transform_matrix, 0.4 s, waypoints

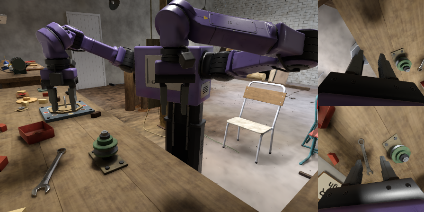R 528 -134 184, 1 1 -100, -68 74 0, 46. L 448 226 216, 0 0 -100, 56 -83 0, 40. Base. Camera 874 454 379, -80 -51 -30, -54 84 -1
right matrix: -0.735 -0.678 0.010 0.528 -0.678 0.735 0.006 -0.134 -0.011 -0.002 -1.000 0.184; gripper: 0.046
left matrix: 0.828 0.561 -0.002 0.448 0.561 -0.828 -0.004 0.226 -0.004 0.003 -1.000 0.216; gripper: 0.040
base: 0.000 0.000 0.000

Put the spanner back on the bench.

right matrix: -0.735 -0.678 0.000 0.526 -0.678 0.735 0.001 -0.135 -0.001 0.001 -1.000 0.187
left matrix: 0.828 0.561 -0.002 0.449 0.561 -0.828 -0.004 0.226 -0.004 0.002 -1.000 0.216
